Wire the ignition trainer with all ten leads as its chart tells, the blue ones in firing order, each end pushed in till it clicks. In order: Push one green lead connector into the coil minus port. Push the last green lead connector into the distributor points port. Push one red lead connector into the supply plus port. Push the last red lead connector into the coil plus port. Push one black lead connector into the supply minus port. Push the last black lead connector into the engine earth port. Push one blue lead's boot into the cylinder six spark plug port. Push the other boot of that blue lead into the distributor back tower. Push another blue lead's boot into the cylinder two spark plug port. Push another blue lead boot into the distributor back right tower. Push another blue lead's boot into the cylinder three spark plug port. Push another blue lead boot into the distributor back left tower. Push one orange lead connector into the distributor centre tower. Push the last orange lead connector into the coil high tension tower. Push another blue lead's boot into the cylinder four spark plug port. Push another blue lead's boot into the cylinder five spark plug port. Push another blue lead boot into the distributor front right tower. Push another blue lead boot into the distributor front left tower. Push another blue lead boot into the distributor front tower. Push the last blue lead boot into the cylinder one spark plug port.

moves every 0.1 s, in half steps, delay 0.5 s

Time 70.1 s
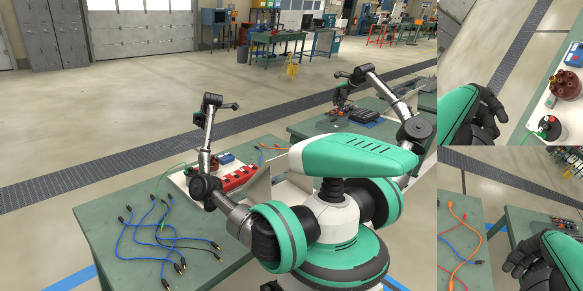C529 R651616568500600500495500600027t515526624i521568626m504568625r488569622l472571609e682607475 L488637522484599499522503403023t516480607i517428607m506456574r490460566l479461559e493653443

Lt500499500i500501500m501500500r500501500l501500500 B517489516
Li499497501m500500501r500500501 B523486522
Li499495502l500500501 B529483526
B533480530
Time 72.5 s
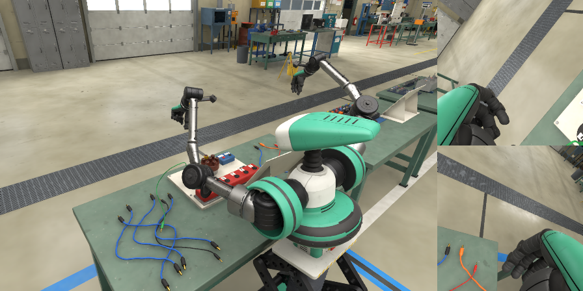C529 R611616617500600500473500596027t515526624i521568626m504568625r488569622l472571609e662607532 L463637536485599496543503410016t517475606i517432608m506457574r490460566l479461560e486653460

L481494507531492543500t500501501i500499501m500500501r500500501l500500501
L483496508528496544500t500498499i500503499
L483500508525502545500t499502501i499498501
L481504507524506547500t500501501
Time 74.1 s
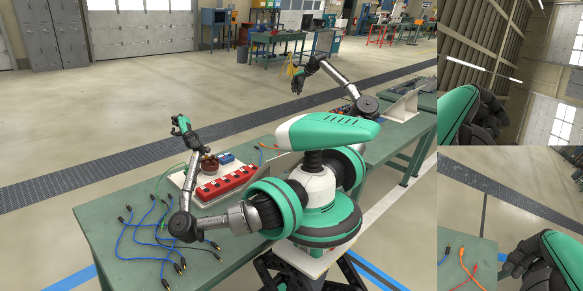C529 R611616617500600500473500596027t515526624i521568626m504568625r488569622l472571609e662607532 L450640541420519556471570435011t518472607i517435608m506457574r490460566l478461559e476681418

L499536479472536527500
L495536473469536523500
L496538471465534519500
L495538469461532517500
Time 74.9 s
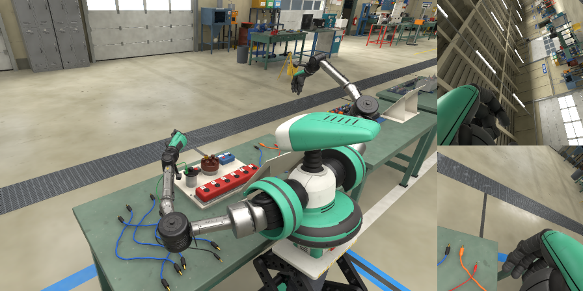C529 R611616617500600500473500596027t515526624i521568626m504568625r488569622l472571609e662607532 L450655534453512587416526452011t518472607i517435608m506457574r490460566l478461559e472658400

L497542459455524507500
L497542454454522505500
L496542452453520502500
L497544450453518502500
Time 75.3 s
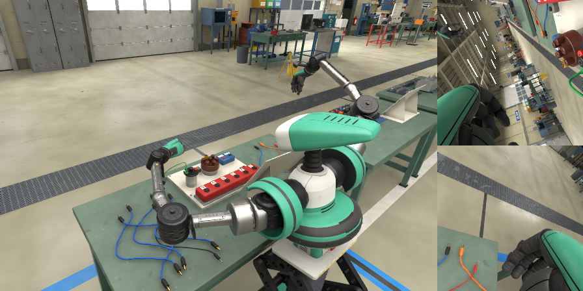C529 R611616617500600500473500596027t515526624i521568626m504568625r488569622l472571609e662607532 L450665527470535589406504467011t518472607i517435608m506457574r490460566l478461559e471651401

L496546447453516502500
L497546445452514499500
L496548443453512498500
L496550443453510498500
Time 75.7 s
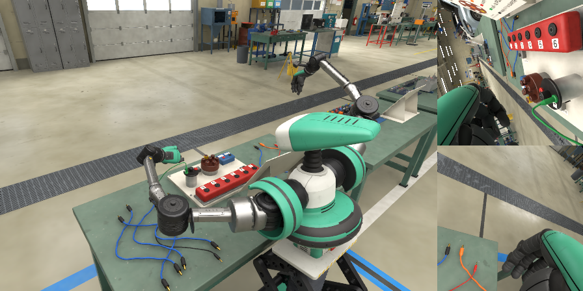C529 R611616617500600500473500596027t515526624i521568626m504568625r488569622l472571609e662607532 L450676516482562577402491484011t518472607i517435608m506457574r490460566l478461559e470647406

L496552443453510496500
L494554442453510496500
L494556442454508494500
L494560442454506494500
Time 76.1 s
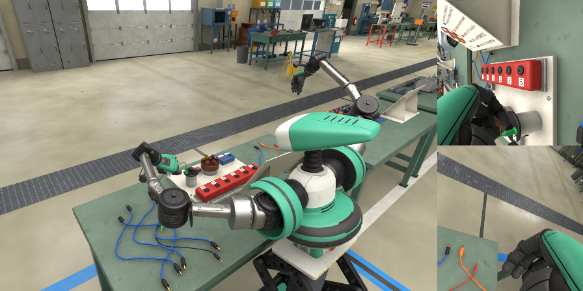C529 R611616617500600500473500596027t515526624i521568626m504568625r488569622l472571609e662607532 L449685505489582556401488497011t518472607i517435608m506457574r490460566l478461559e470646410

L494562442457506493500
L495562449469504494500
L496560456483502499500
L498548471
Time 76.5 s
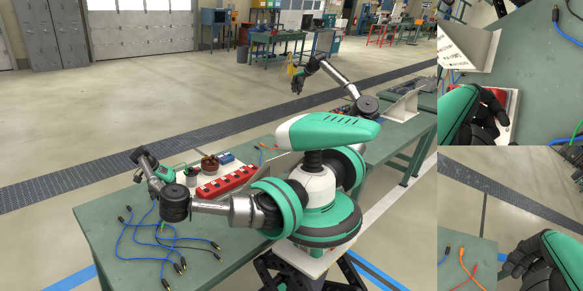C529 R611616617500600500473500596027t515526624i521568626m504568625r488569622l472571609e662607532 L447698489495598521401493509011t518472607i517435608m506457574r490460566l478461559e470647417

L499536484
L500518496
hold
hold
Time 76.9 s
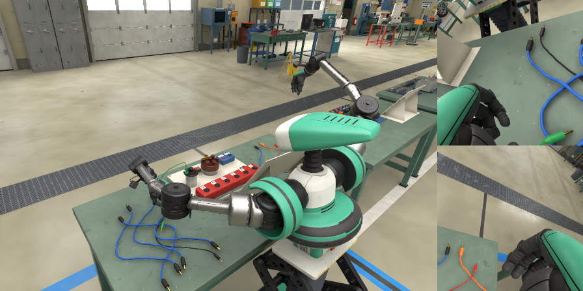C529 R611616617500600500473500596027t515526624i521568626m504568625r488569622l472571609e662607532 L446711476499600495401500513011t518472607i517435608m506457574r490460566l478461559e470651420

hold
hold
L500500500
hold
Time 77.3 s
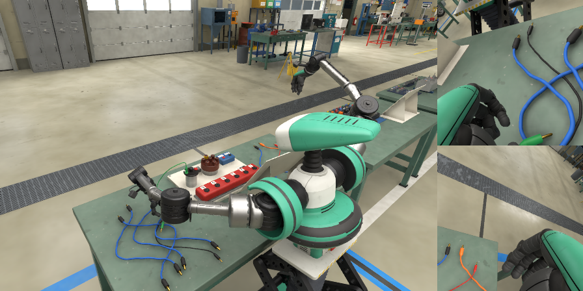C529 R611616617500600500473500596027t515526624i521568626m504568625r488569622l472571609e662607532 L446718472499600493401500513011t518472607i517435608m506457574r490460566l478461559e470653419

hold
L502500501
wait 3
L498502499t500503500i500497500
L498506499
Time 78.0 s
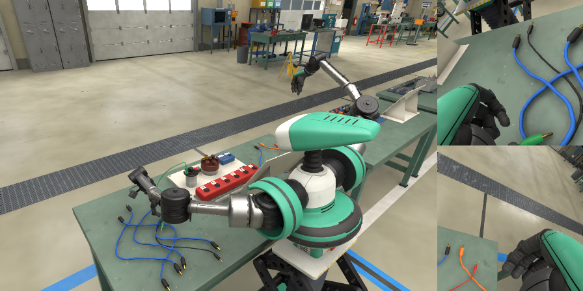C529 R611616617500600500473500596027t515526624i521568626m504568625r488569622l472571609e662607532 L446718473499600493401500513011t518472607i517435608m506457574r490460566l478461559e470653419

L499510497498500499500
L499512497
L499512497
L496510498
L496510498499500502500
L499510497497500501500
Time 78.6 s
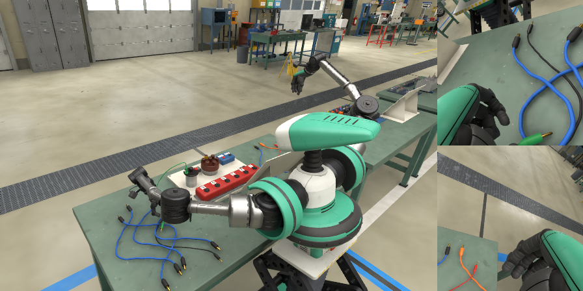C529 R611616617500600500473500596027t515526624i521568626m504568625r488569622l472571609e662607532 L446719473499600493401500513015t518474607i517432608m506457574r490460566l478461559e470653420

L499510497
L497510496
L499512497
L501512498
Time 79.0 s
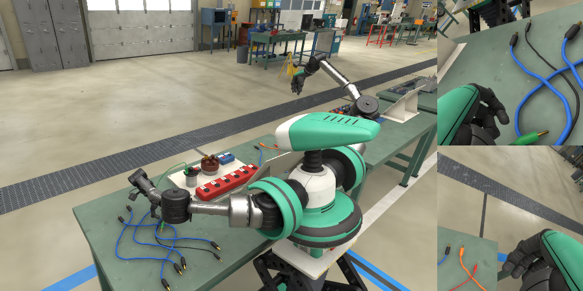C529 R611616617500600500473500596027t515526624i521568626m504568625r488569622l472571609e662607532 L445721472499600492401500513015t518474607i517432608m506457574r490460566l478461559e470654421

L500510500
L498510499
L498512499
L501512498
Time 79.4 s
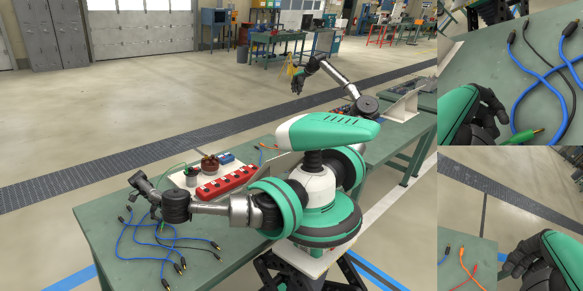C529 R611616617500600500473500596027t515526624i521568626m504568625r488569622l472571609e662607532 L445724472499600491401500513015t518474607i517432608m506457574r490460566l478461559e470655422

L501510498
L501510498
L500512500
L500508500
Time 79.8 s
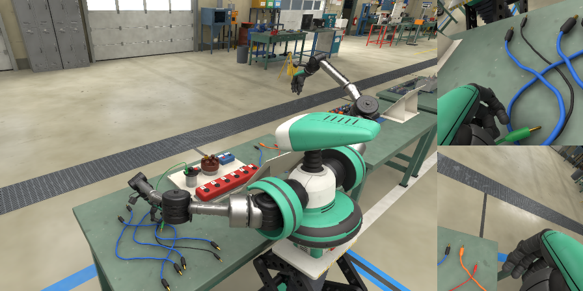C529 R611616617500600500473500596027t515526624i521568626m504568625r488569622l472571609e662607532 L445726471499600491401500513015t518474607i517432608m506457574r490460566l478461559e470657422

L500498500t499500500
hold
hold
hold
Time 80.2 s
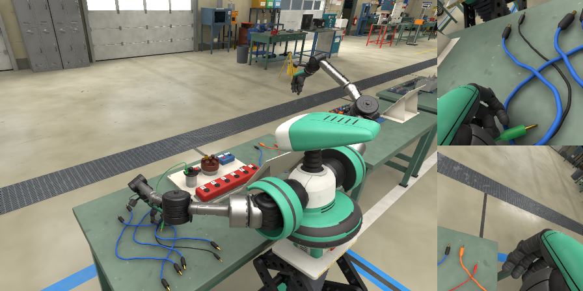C529 R611616617500600500473500596027t515526624i521568626m504568625r488569622l472571609e662607532 L445729471499600491401500513016t518474607i517432608m506457574r490460566l478461559e471658423

Lt499501500
hold
hold
hold
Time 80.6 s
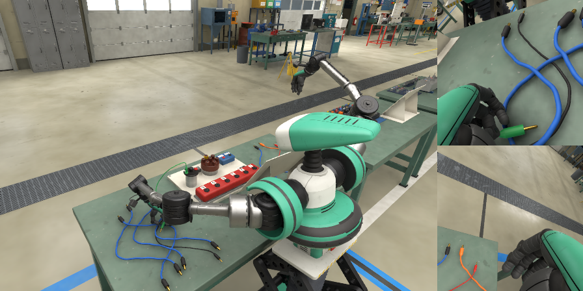C529 R611616617500600500473500596027t515526624i521568626m504568625r488569622l472571609e662607532 L445729471499600491401500513015t517474606i517432608m506457574r490460566l478461559e471657423

hold
L500502500497508501500
L502502501495514502500
L504502502493518501500t501500500
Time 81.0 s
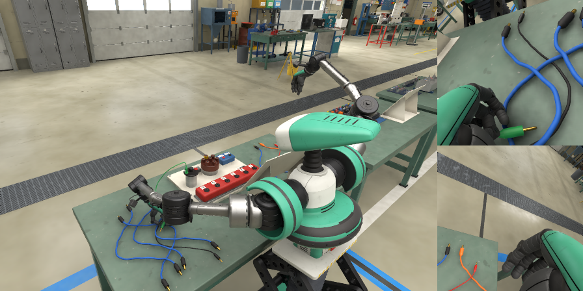C529 R611616617500600500473500596027t515526624i521568626m504568625r488569622l472571609e662607532 L445729471499600491401500513016t517475606i517432608m506457574r490460566l478461559e471657423

L504504502493518501500
L502504501495518502500t500499500
L502504501495518502500
L502504501496512500500
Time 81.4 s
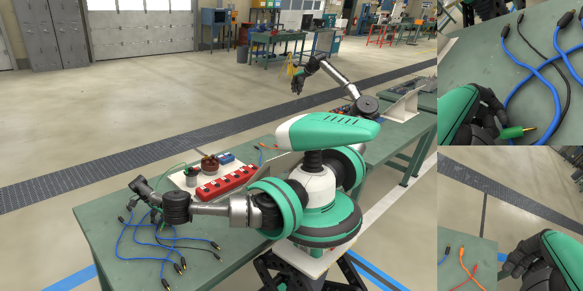C529 R611616617500600500473500596027t515526624i521568626m504568625r488569622l472571609e662607532 L445729471498599490401500517016t517475606i517432608m506457574r490460566l478461559e471657424

Lt498500501
hold
Lt499498501i500503500
Lt499495501i500505500
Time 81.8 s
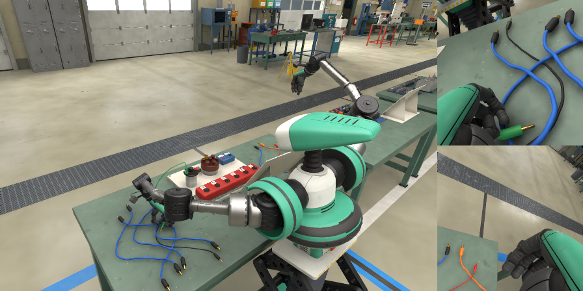C529 R611616617500600500473500596027t515526624i521568626m504568625r488569622l472571609e662607532 L445729471495599486404499530016t518475606i517432608m506457574r490460566l478461559e471657428

L502504501
Lt499496500i500505500
Lt499500500i501505500
Lt499502500i500501500
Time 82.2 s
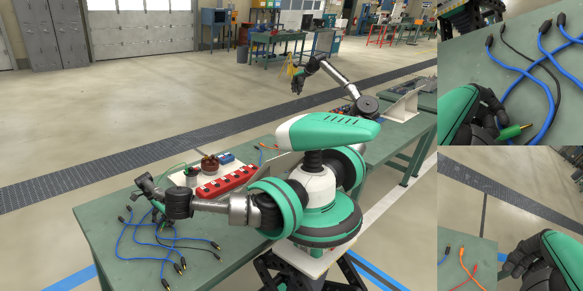C529 R611616617500600500473500596027t515526624i521568626m504568625r488569622l472571609e662607532 L445729471494599485406500533015t518474606i517432608m506457574r490460566l478461559e472657429

Lt499499499i500502499r500500499
Lt500495499i501504498m500500497r500500497l501500498
Lt500493498i501506497
Li501505498m500500497r500500497l501499497
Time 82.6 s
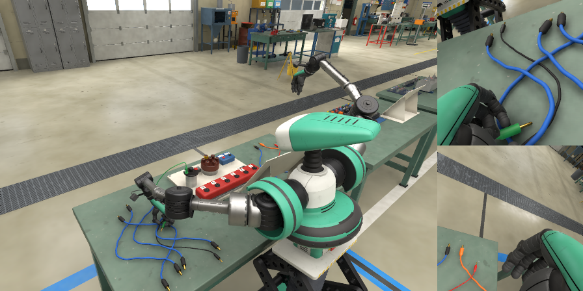C529 R612616617500600500473500596027t515526624i521568626m504568625r488569622l472571609e662607532 L445729471494599485406500533009t518471606i518437608m506457574r490460566l478461559e472657429

Lt500495499i500504499m500500497r500500497l501500497
Lm500500497
Lt500496499i500504499m500500497r500500497l500500498
Lt500495499i501505499m500500497r500500497l500500498
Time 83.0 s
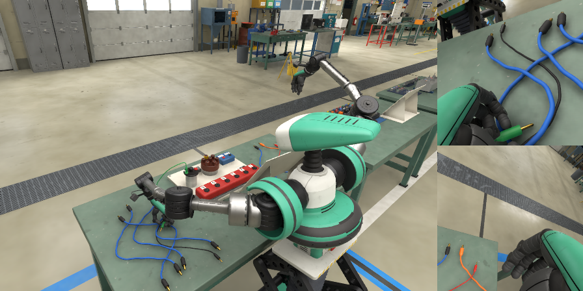C529 R611616617500600500473500596027t515526624i521568626m504568625r488569622l472571609e662607532 L445729471494599485406500533006t518470605i519441607m506457572r490460564l479461558e472658429

Lm500500497l500500498
Lt500495499i501506498m500500497r500499498l500499498
Li501506497l500499498
L500498500t500493497i501508496m500499498
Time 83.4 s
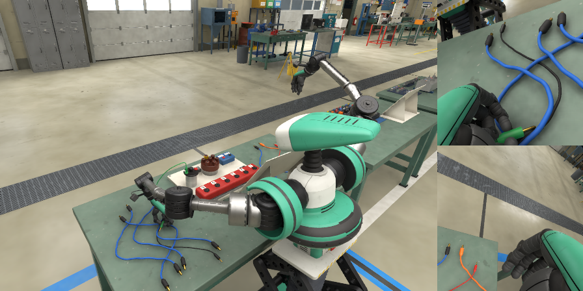C529 R611616617500600500473500596027t515526624i521568626m504568625r488569622l472571609e662607532 L445729471495599485406500533001t518466605i519443606m506457568r490460561l479461555e472658429

L500476500t501490496i502510495r499499499l500499499
L501448503t501489495i502511494m500499499
L504416511t501492497i502508496m500499499r500499499l500499499
L505400518503500499500t501495498i501505497r500499499
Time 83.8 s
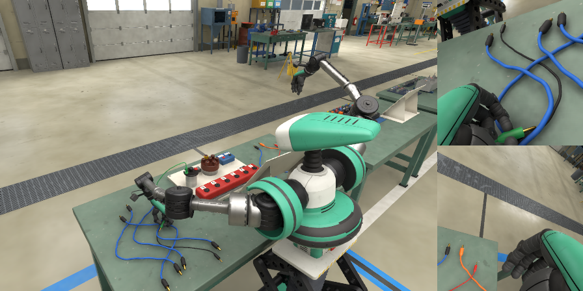C529 R611616617500600500473500596027t515526624i521568626m504568625r488569622l472571609e662607532 L445729471495599485406500533000t518465605i519444608m506457565r490460558l479460553e472658429

L507410528520498500500i501506497
L509430533538494500500t501494497i501507496r500499499
L510446531547492500500t501492496i502508495
L510454531549490499500t501491496i502509495
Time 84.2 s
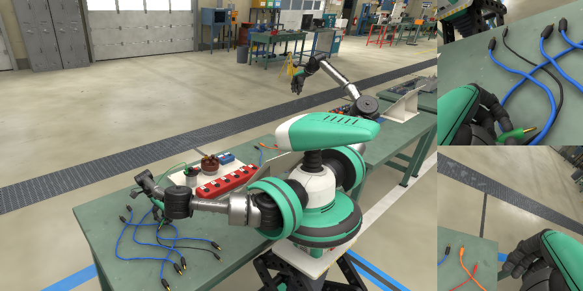C529 R611616617500600500473500596027t515526624i521568626m504568625r488569622l472571609e662607532 L445722472495599485406500533000t517465606i518444608m506456563r490459557l478459551e471653427

L510458531552488498500t501490495i501510494
L511460534552486498500t501489494i501511493
L512462536550482497500
L512464541548480496500
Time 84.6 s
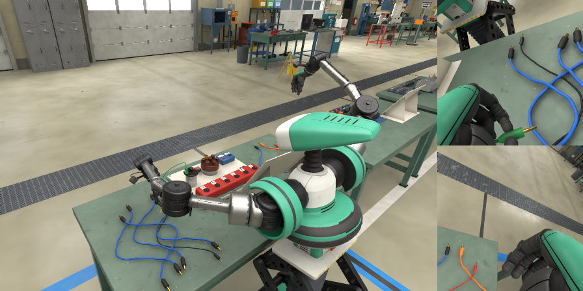C529 R611616617500600500473500596027t515526624i521568626m504568625r488569622l472571609e662607532 L447705479494600503405494530001t518465606i519444608m506455563r490458556l478458551e470648418

L513468544548478496500
L514470546549476494500
L516472552547474494500
L517476557543472494500
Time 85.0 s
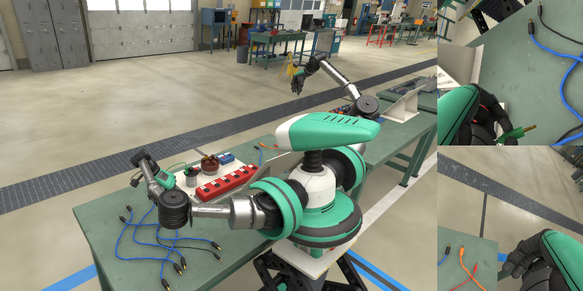C529 R611616617500600500473500596027t515526624i521568626m504568625r488569622l472571609e662607532 L449697486493594534403486519000t517465606i518444608m506455562r490457556l478458551e470648408

L519478562541470493500e507504475
L520480565540468490500
L521484567536464488500
L521488572534462489500
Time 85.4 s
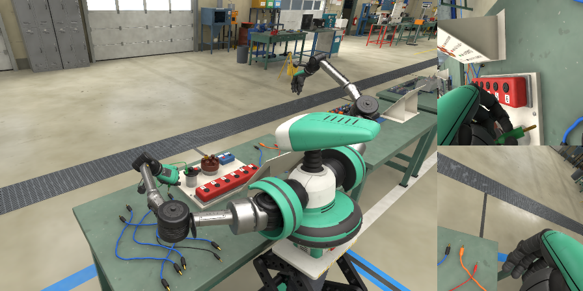C529 R611616617500600500473500596027t515526624i521568626m504568625r488569622l472571609e662607532 L452689499486574566401486495000t517465606i519444608m506455562r490457556l478458551e472650395

L524488575530460488500
L524490575527460486500
L525492569520462485500
L526492563515466487500
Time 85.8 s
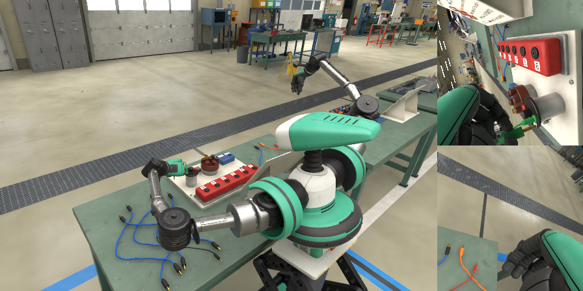C529 R611616617500600500473500596027t515526624i521568626m504568625r488569622l472571609e662607532 L455683513473554580405496470000t517465606i519444608m506455562r490457556l478458551e473652392

L527490564513468486500e493418572
Re499502502 L524490567512462484500e503402592
L519498568505456480500e514410611
L517496568500452480500e521434614
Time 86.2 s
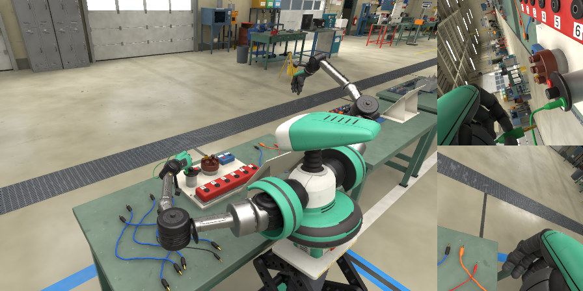C529 R611616617500600500473500596027t515526624i521568626m504568625r488569622l472571609e662607532 L459680529454541579418513445000t517465606i519444608m506455562r490457556l478458551e472652398

L516502565495452478500e526458609
L515506562489452477500e533470608
L516510560483454474500e534488602
L517518559479458475500e543492602
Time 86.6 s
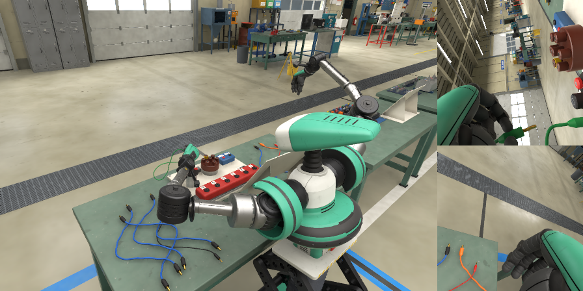C529 R611616617500600500473500596027t515526624i521568626m504568625r488569622l472571609e662607532 L463678542439540568437528428000t517465606i519444608m506455562r490457556l478458551e472633416

L516528554474462475500e552494602
L516544552471466473500e561500601
L514556551469468472500e559528596
L511570547467472476500e554562592
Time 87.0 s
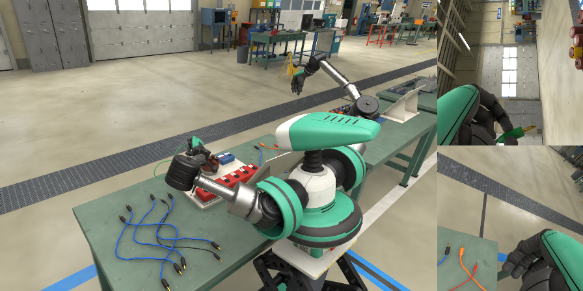C529 R611616617500600500473500596027t515526624i521568626m504568625r488569622l472571609e662607532 L465678555428554543471532410000t517465606i519444608m506455562r490457556l478458551e478627438

L509584537470480479500
L508586526484490488500
L506576516495496496500
L503558508
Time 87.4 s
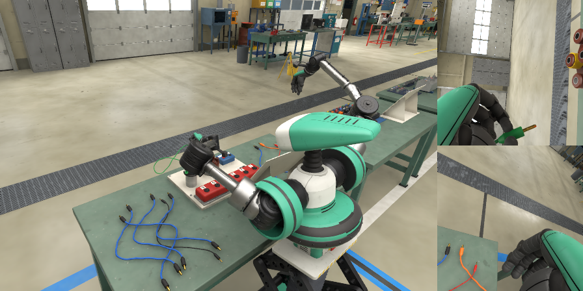C529 R611616617500600500473500596027t515526624i521568626m504568625r488569622l472571609e662607532 L468684564431571515499520402000t517465606i519444608m506455562r490457556l478458551e486627454

L503538504i502510494
L500518500t501493497i502507496
Lt500496498i501505497
L500500500
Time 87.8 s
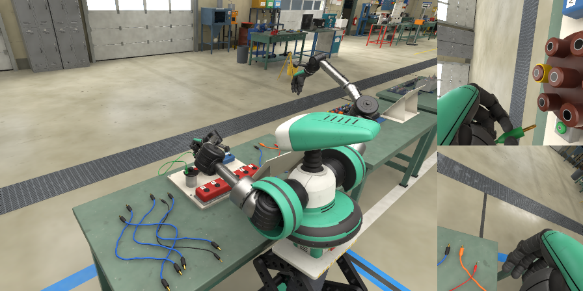C529 R611616617500600500473500596027t515526624i521568626m504568625r488569622l472571609e662607532 L470702572442581491516500401000t517465606i519444608m506455562r490457556l478458551e497643471

hold
hold
L495500497500508491500
L488500497501516485500
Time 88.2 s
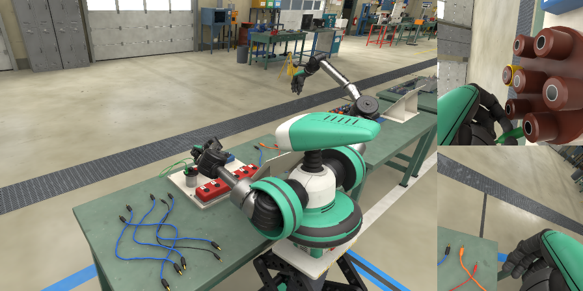C529 R611616617500600500473500596027t515526624i521568626m504568625r488569622l472571609e662607532 L470709573442581491516500401000t518465606i519444608m506455562r490457556l478458551e498646472

L484498497502518481500t501495497
L486498498502518481500t501494497i501506497
hold
L496498498502504496500i501506496
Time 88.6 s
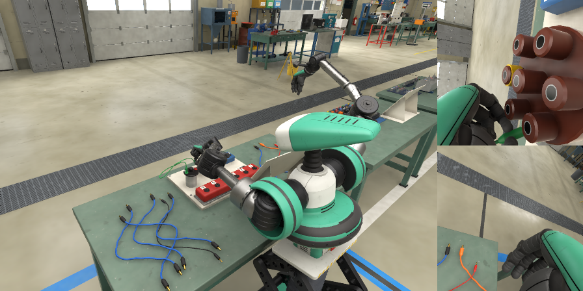C529 R611616617500600500473500596027t515526624i521568626m504568625r488569622l472571609e662607532 L470709573442581491515500401000t517465606i519444608m506455562r490457556l478458551e497646471

hold
L500500500
hold
Lt500495498i501505497
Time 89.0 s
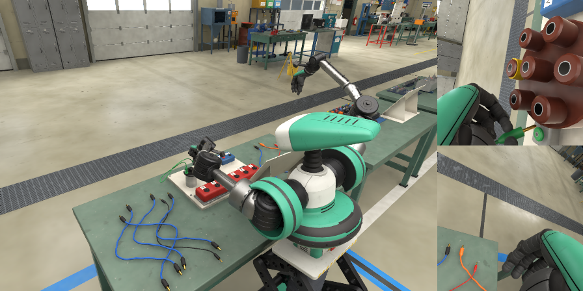C529 R611616617500600500473500596027t515526624i521568626m504568625r488569622l472571609e662607532 L468710572452588498503499400000t518465606i519444608m506455562r490457556l478458551e493647467

L495498497
L491498496
L489498495
L489500495
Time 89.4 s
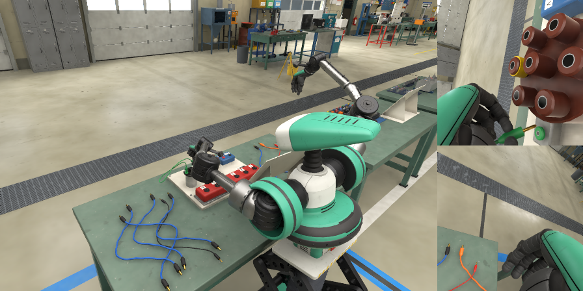C529 R611616617500600500473500596027t515526624i521568626m504568625r488569622l472571609e662607532 L468710573453588499502500400000t518465606i519444608m506455562r490457556l478458551e492647467

L489500495e498494499
L489500495
L490498498
L489498495
